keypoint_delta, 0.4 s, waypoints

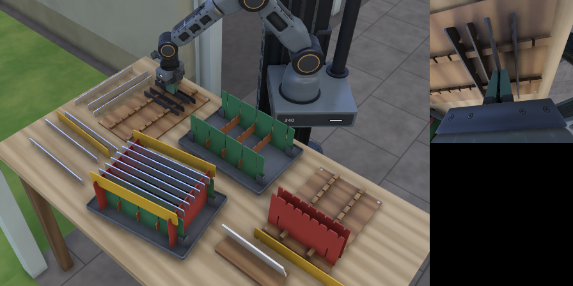R -157 1097 1370, 0 100 -1, 65 0 76, 3. Base. Camera 1952, 0 71 70, 100 0 0

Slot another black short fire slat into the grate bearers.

R571405410503499503497499496 B500500500
